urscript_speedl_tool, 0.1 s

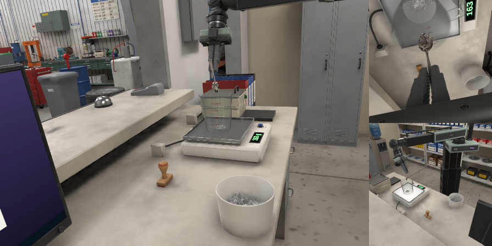R 94 132 1036, -17 90 -41, 92 0 -40, 6. Camera 450, -3 30 95, 100 9 0

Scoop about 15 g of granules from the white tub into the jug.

speedl(in_tool([-0.004, 0.003, -0.049, 0.02, -0.27, -0.03]), a=5)
rq_move(255)
